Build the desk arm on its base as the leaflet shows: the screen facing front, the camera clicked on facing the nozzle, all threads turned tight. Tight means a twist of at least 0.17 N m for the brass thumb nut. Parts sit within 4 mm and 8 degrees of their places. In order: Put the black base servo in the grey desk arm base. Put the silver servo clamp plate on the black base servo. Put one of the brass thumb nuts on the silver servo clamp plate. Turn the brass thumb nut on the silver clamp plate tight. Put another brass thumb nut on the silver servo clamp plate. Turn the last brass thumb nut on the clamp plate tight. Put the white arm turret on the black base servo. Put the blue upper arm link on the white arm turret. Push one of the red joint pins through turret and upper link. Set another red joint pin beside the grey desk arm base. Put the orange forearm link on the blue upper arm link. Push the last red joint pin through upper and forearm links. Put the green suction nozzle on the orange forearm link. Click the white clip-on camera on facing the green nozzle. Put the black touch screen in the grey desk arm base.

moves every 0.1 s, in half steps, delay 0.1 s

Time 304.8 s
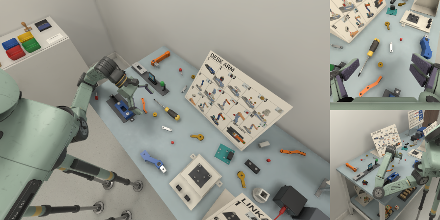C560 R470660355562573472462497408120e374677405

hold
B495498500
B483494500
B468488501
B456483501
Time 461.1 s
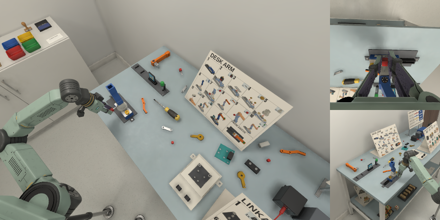C560 R417672352520596520432499573015e329647305

R484500486
hold
R498500498498502500500
hold
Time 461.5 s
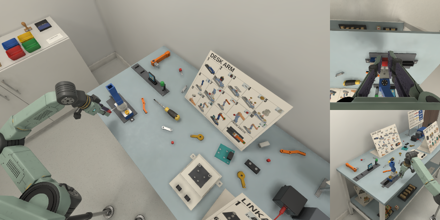C560 R414672350520596520432499573015e326648302

R500500500500500500500
hold
hold
R500500502
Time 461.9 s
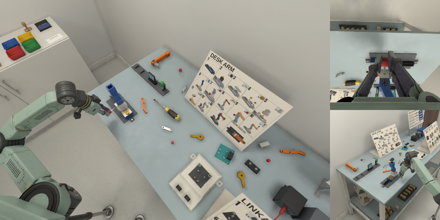C560 R414672350520596519432500574015e327648302

R503498504
R507496505498500502500
R509496507
R509498509
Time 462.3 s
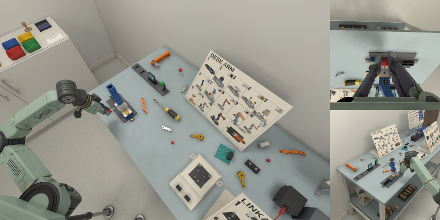C560 R415672351519596518432499574015e327648303

R507500509
R507500507
R509500507
R509500507
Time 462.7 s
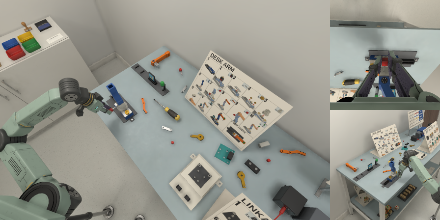C560 R416671352519596518432499573015e329647305

R509500507
R509500507
R509500509
R509500509
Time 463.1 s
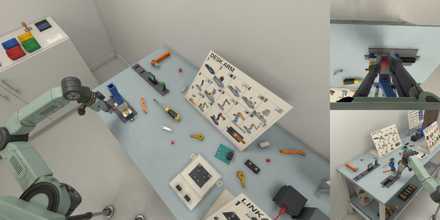C560 R418671354519596518432499573015e331646307

R509500509
R509500507
R509500507
R509500507
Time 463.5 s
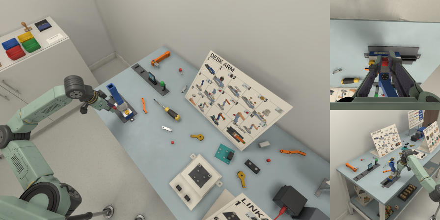C560 R420672355519596518432499574015e332646308

R509498509
R509498509
R509500507
R507500507
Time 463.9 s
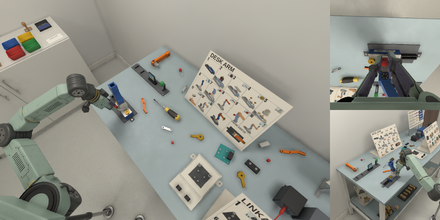C560 R422672357519597518432499574015e334645310

R507502505504498497500
hold
R500504498504498499500
R500502498
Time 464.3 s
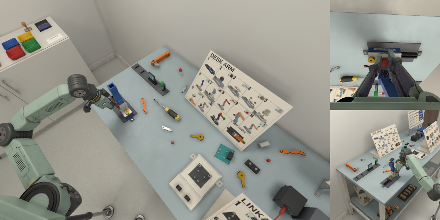C560 R423672358519596520432499573015e334645310

hold
R500500500498500500500
hold
hold
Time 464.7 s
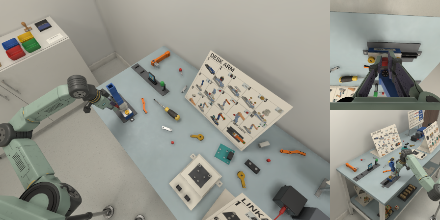C560 R423672358519596520431498573015e334645310

R500500500500500500515
hold
hold
hold
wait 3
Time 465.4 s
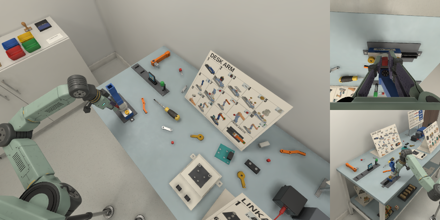C560 R423672358519596520431499573020e334645310

hold
hold
hold
R484496488500500500506
R470490472500498500500
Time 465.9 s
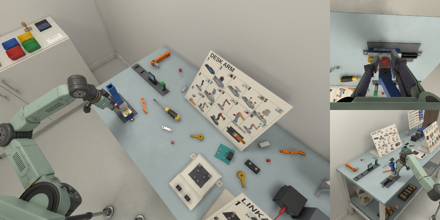C560 R423672358519596520431499573030e334645310

R463476455500488498500
R474464445497474494500
R512452454495456491500
R548446469492442489500
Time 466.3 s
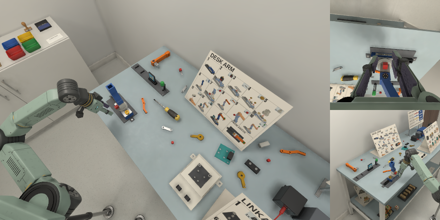C560 R417667349519596522425500566036e328644304

R571442476490432487500
R576442477490430487500
R574444478490432487500
R572444478492434485500
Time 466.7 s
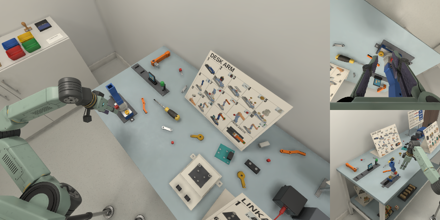C560 R429656344517595525404510526036e337628307

R570446478492434485500e566444523
R566448481492438487500e571466534
R552460485494450489500e561486534
R539472489497464492500e543484518
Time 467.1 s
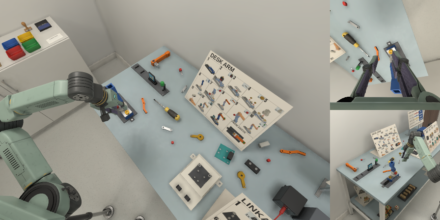C560 R443645340514596526404519480036e350616312

R519486493497480496500e521488507
hold
hold
hold
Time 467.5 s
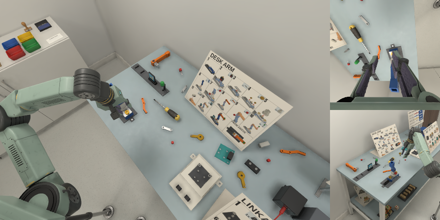C560 R449641338512596526409522464036e356613315

hold
B504495500
B511487500
B519478500
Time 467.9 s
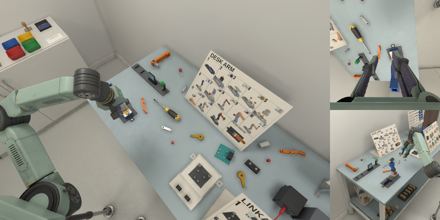C560 R449641338513596527409522464036e357613315

B526470499
R502500502500500500500 B531465499
B533462499
B533462499
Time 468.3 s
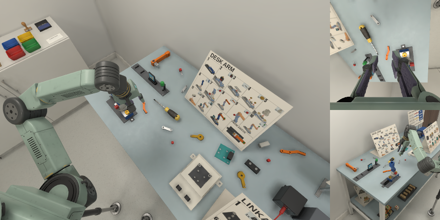C560 R465641345513596527409522464036e370613321

B531465499
B527469499
B520477499
B512486500
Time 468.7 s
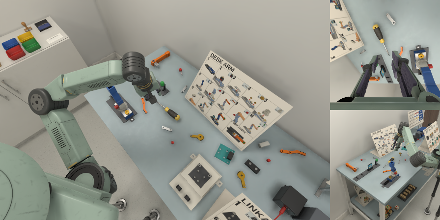C560 R482641353513596526409522464036e388613330

hold
hold
hold
hold
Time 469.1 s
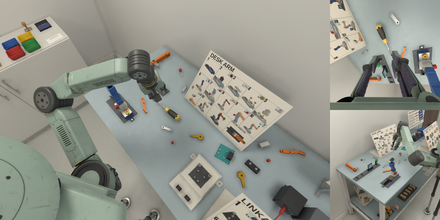C560 R484641354513596527409522464036e392613332

hold
hold
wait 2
R503500504498496498500
R510502513495488497500
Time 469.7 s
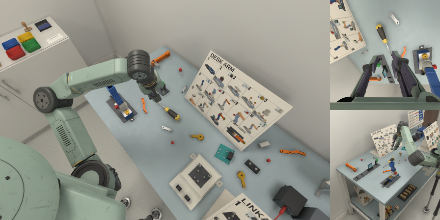C560 R485641354513596527409522464036e392613331

R519506524493480493500
R529508534488470489500e525508519
R539512547486458486500e534510524
R546518558484446484500e542510526
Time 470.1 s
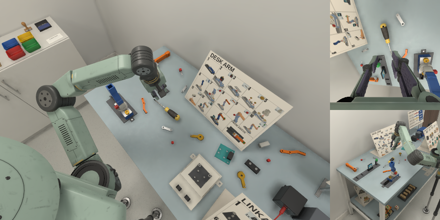C560 R488642359514596523416524451036e395613333

R550526568481438482500e548510526
R555534579479428483500e556512528
R557540587480420485500e562512528
R555546593482414486500
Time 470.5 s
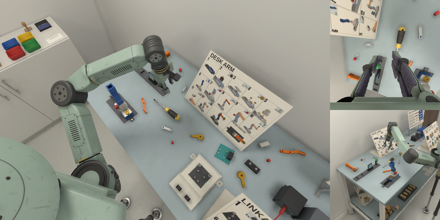C560 R498647373516597516448523418036e406616339

R554554601484408486500
R549558604486404488500
R543558605490402489500e577512516
R536556602497402490500e578508511
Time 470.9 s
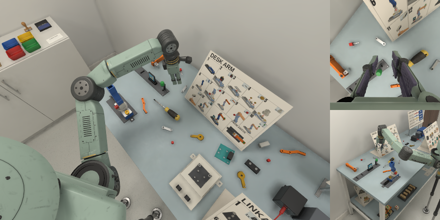C560 R509657393515598513510512401036e421619345

R528552603501400492500e580510507
R522544598505406491500e575512504
R515534593511410490500e571512500
R510524585515416490500e566510497
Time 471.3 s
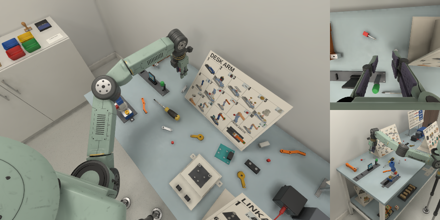C560 R515668413509598519570507429036e438621347

R505514576517424490500e560510496
R503504566517434490500e553506491
R502496558519440489500
R502490546517452490500
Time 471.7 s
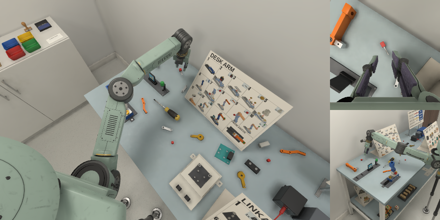C560 R516672429502595531597506477036e452624346

R499490536515462492500
R500492526511474494500
R500494516508484497500
hold
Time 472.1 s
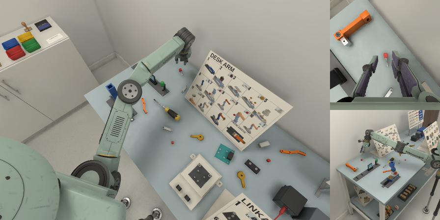C560 R516670437497591540600501506036e458626345

R500498502502498500500
hold
hold
R500518502500496500500
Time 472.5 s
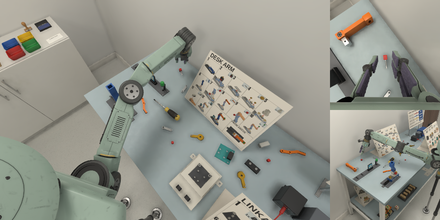C560 R516669438496591542600500509036e459626345

R500538502500492500500
R502558502500488500500
R502564502502486500500
R502560502502488500500
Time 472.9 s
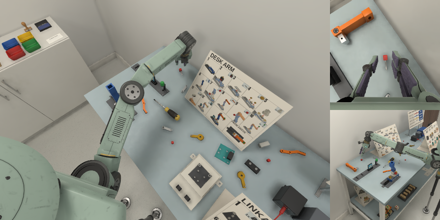C560 R516676438494591542599500514036e460628345

R501552504500492500500
R499542506
R499534506
R499520504
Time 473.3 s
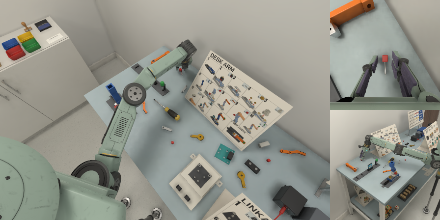C560 R516687439491591541598500520036e460633347

hold
hold
hold
R500500500500500500464
hold
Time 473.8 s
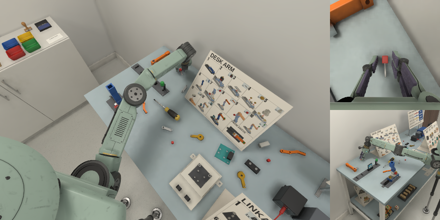C560 R516690439491591542598500520036e460635347

hold
hold
hold
hold
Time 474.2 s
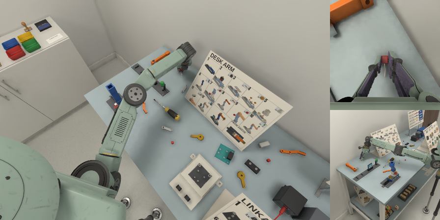C560 R516690439491591542598500520016e460635347

hold
hold
R498488500
R495466497
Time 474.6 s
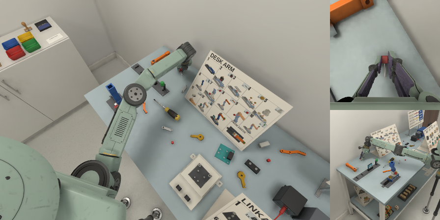C560 R516690439491591542598500520015e460635347

R481442495e483460494
R459428498500498500500
R430428504500496500500
R404438507498494498500
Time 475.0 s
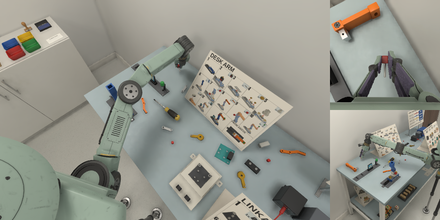C560 R511678439491590542598500521015e457628346

R384448510496494499500e406468505
R380454511496494501500e406488507
R378458509498492500500e402502508
R377468503498488500500e404508503
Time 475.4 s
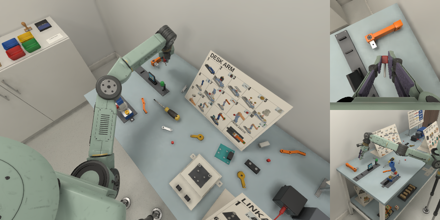C560 R488667440490591540597500525015e439621347

R370480498498486500500e399508498
R373494489498484500500e398512492
R372506483498482500500e399508484
R374514479498482500500e400512478
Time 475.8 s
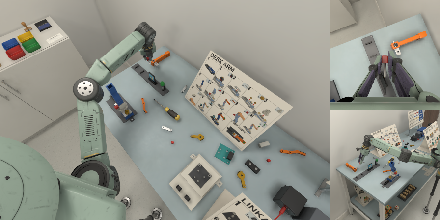C560 R462664439486591539594499534015e418622346

R375518475500480500500e404518477
R375522471500478500500e405518469
R376528467498478500500
R382530462498478502500
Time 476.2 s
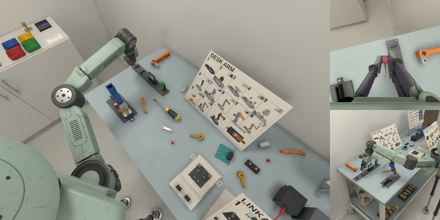C560 R436667433481591537588499547015e397625340

R386536453500476502500
R390542447500474502500
R406548448500476500500
R427552458498480500500
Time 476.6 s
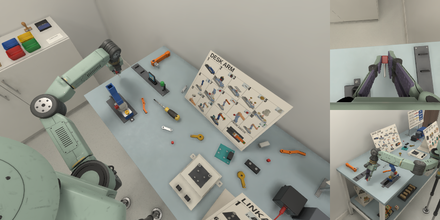C560 R413675423474591534579500562015e380626329

R449554471498486500500
R476548485
R491538493500498500500
R498520498
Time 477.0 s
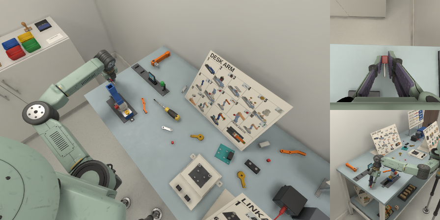C560 R404685418472591531574500568015e372629324

hold
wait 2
R500504502
R500508502
R500512500
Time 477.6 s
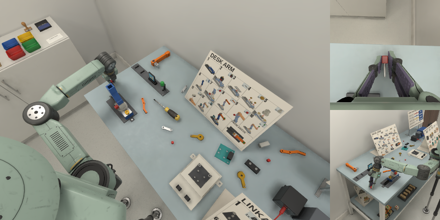C560 R404687418472591531573500568015e371631324

R502512500
R500510500
R500510500
hold
